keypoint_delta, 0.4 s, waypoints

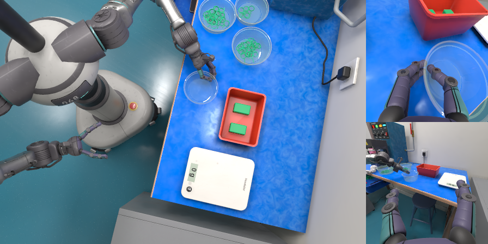R -231 898 72, 97 7 23, 23 -12 -97, 83, tips 0 -50 96, 8 49 97, -8 49 97. L 101 1019 295, 51 62 -59, -65 -18 -74, 0, tips 0 6 97, 8 -5 98, -8 -6 98. Camera 1056, 1 99 14, 100 -1 0

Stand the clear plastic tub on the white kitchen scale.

R500500500 L493462466501499501500499502t500487493i500508495m500508495
